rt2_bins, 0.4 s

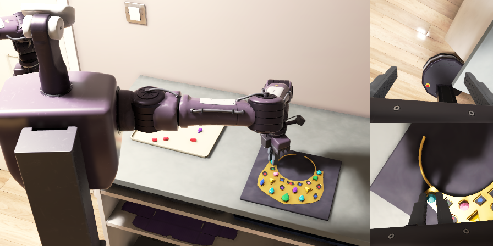R 305 -605 30, 0 0 -100, -91 -41 0, 14. L 477 193 201, 0 0 -100, 0 -100 0, 110. Base. Camera -1090 -348 1320, 78 2 -63, 0 -100 -3

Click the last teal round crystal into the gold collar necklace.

0 128 128 126 128 127 128 187 128 128 128 128 128 128 0 128 128 128
